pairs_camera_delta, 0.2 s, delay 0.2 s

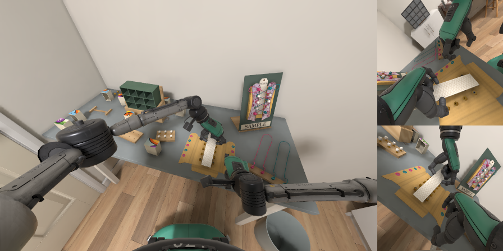R 147 190 499, 2 62 79, 15 -78 61, 32, tips 15 14 108, 16 79 109, 6 43 74, -10 40 66, -22 39 59. L 106 82 586, 0 69 72, -95 -23 22, 23, tips 17 -21 107, 16 -72 108, 6 -45 63, -10 -43 55, -22 -42 50. Base. Head 0 41. Camera 537, 0 -69 -72

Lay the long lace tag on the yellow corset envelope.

R: position x=+0 y=+0 z=+0 grip=-1 thumb thumb_x=+0 thumb_y=+1 thumb_z=+0 index index_x=+0 index_y=+0 index_z=+0 middle middle_x=+0 middle_y=+0 middle_z=+0 ring ring_x=+0 ring_y=+0 ring_z=+0 little little_x=+0 little_y=+0 little_z=+0 | L: position x=+2 y=+16 z=+22 rotation rx=+0.0 ry=-0.3 rz=-0.3 grip=-15 thumb thumb_x=+0 thumb_y=-7 thumb_z=-2 index index_x=+1 index_y=+8 index_z=-3 middle middle_x=+0 middle_y=+0 middle_z=+0 ring ring_x=+0 ring_y=+0 ring_z=+0 little little_x=+1 little_y=+0 little_z=+0 | base forward=+0 left=+0 turn_left=+0.0
